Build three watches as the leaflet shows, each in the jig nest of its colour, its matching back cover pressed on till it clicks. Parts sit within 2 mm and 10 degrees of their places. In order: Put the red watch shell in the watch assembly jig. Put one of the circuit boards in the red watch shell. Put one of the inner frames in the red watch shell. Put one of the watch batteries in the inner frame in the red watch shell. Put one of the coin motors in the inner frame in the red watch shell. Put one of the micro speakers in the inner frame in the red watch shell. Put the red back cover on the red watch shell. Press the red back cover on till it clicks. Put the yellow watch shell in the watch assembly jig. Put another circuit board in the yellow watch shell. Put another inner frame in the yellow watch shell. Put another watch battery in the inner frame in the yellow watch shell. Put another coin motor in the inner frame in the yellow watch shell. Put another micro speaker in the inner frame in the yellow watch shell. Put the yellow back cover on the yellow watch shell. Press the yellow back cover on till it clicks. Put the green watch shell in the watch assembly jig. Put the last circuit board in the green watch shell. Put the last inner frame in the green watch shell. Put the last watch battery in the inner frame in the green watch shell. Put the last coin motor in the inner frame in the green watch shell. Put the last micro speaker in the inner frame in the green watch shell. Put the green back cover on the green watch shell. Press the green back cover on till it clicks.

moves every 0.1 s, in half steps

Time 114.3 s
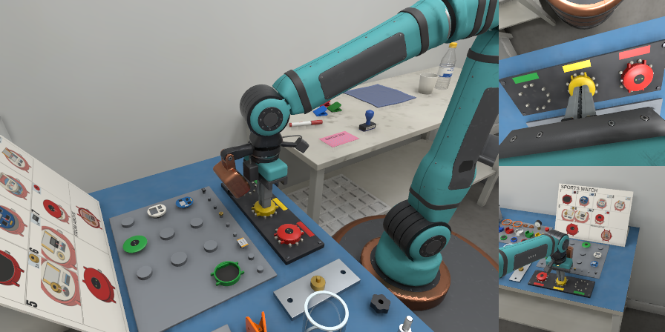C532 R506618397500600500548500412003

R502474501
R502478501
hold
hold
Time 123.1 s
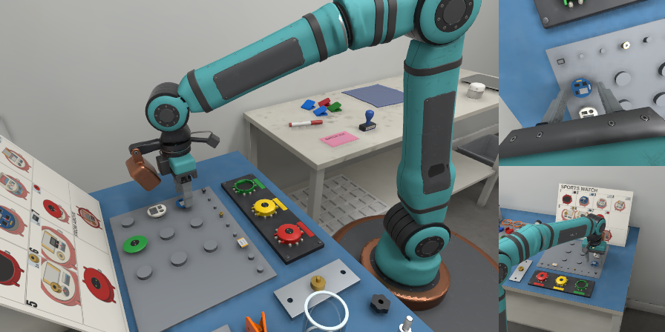C532 R458618405500600500548500412056

R498520499
R500514500
hold
hold
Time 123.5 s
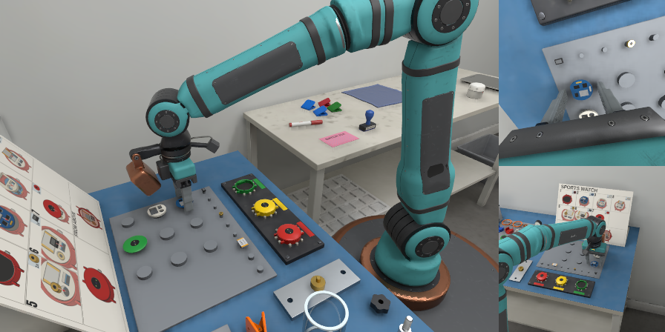C532 R457621405500600500548500412056

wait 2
R503498499500500500480
hold
R502498501
hold
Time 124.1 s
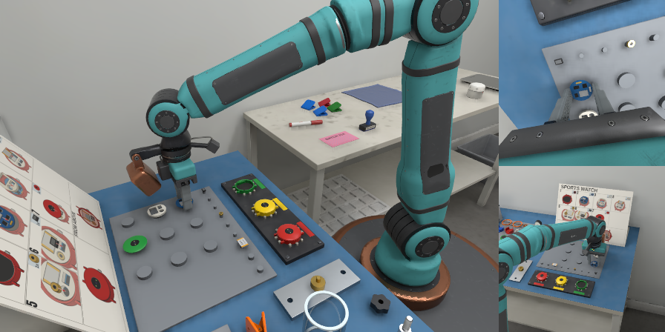C532 R457621405500600500548500412039

hold
hold
R503486499
R504474500
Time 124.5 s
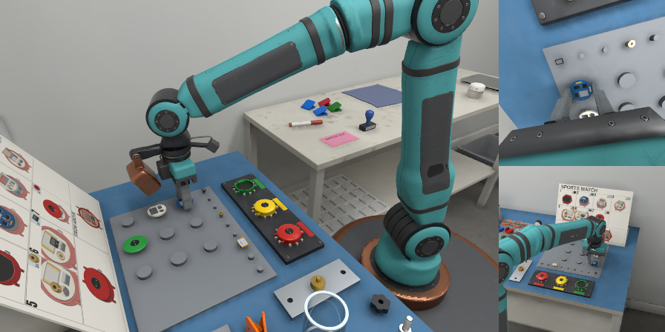C532 R457620405500600500548500412039

R519456506
R543444514
R576450528
R607464538
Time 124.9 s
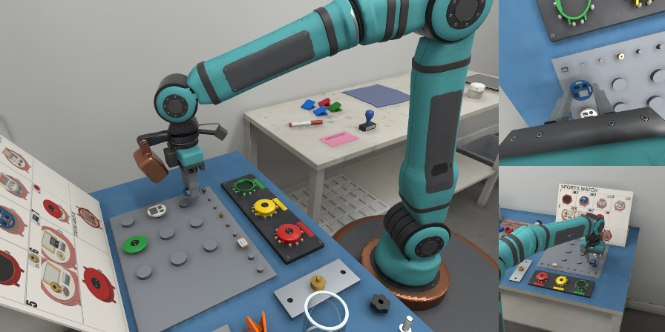C532 R464613408500600500548500412039

R627482546
R635492548
R632502546
R620508542
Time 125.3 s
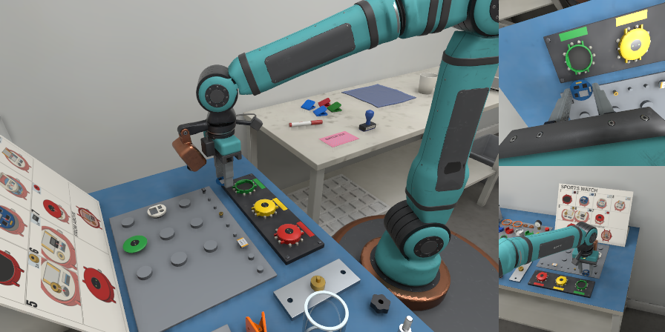C532 R484612415499600500548500412039

R590520531
R561526522
R533528511
R515524506
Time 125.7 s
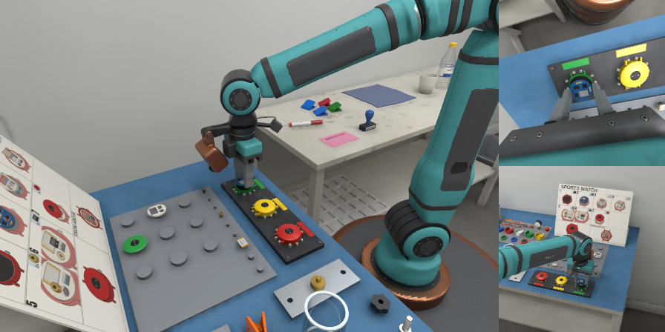C532 R494616418500600500548500412039

R506516501
R502510501
hold
hold
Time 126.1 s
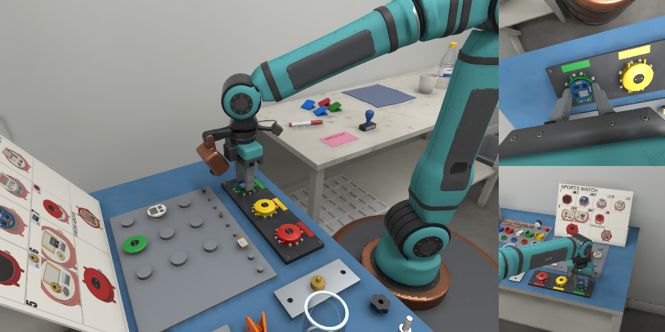C532 R494618419500600500548500412039

hold
hold
R503498499500500500513
hold
R502498501
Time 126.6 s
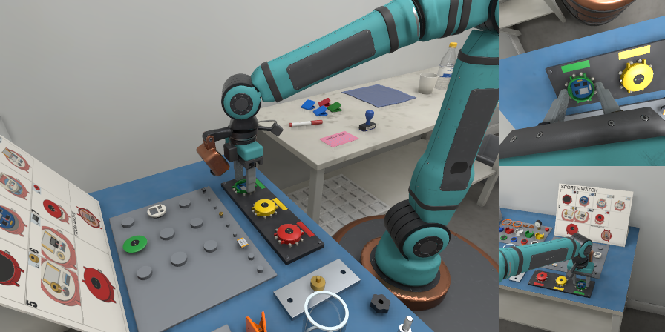C532 R494618418500600500548500412052

hold
hold
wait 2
R501486498
R495474497
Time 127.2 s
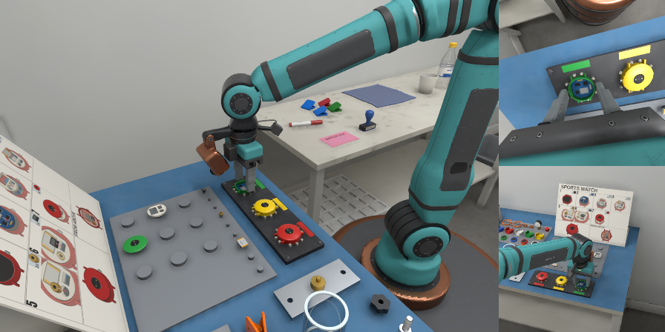C532 R494618419500600500548500412052

R471462487
R441460475
R406468458
R382482450
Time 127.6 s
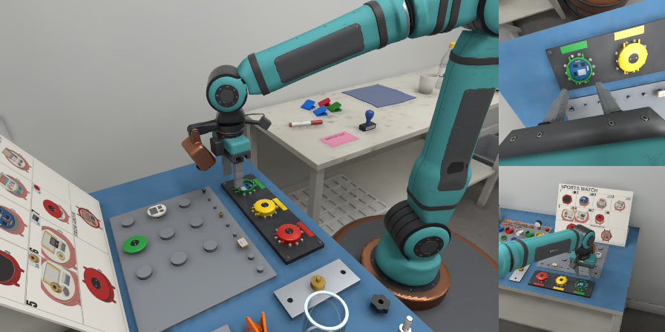C532 R485612415500600500548500412052

R367492444
R361496441
R360498440
R362500439
